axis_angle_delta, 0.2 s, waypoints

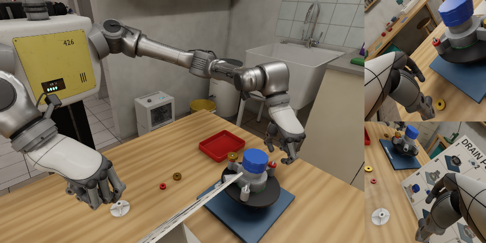R 600 -177 133, 0 0 -100, 90 43 0, 22, tips 15 24 122, 17 77 123, 7 47 80, -11 44 71. L 803 263 63, 0 0 -100, -88 48 0, 20, tips 16 -26 122, 17 -77 124, 7 -47 80, -11 -43 71. Base. Camera 899 -278 477, -55 65 -53, 76 65 0

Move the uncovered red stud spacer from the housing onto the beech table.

right position: 0.1 0.0 -0.1; rotation: 0.94 0.33 0.04 0.1; thumb: 0.1 0.0 0.0; middle: 0.0 0.0 0.0; ring: 0.0 0.0 -0.1
left position: 2.1 -3.4 3.2; rotation: 0.98 0.18 -0.03 0.1; gripper: 1.6; thumb: 0.1 -0.2 0.0; index: 0.1 0.3 0.0; middle: 0.0 0.0 0.0; ring: 0.0 0.0 0.0
base: 0.0 0.0 0.0
